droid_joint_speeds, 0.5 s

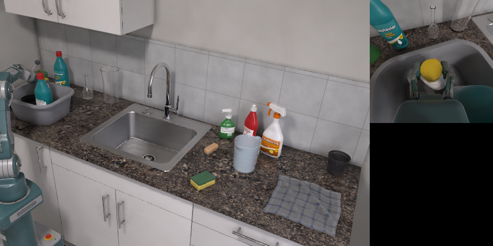R joints -41 18 84 -60 51 -100, 576 301 1199, 84 -16 -52, -19 -98 0, 38. Base. Camera -826 -1419 2088, 77 41 -49, 49 -87 5

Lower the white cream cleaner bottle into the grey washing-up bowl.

[0.00, 0.00, 0.00, 0.00, 0.00, 0.00, 0.17, 0.000, 0.000, 0.000]
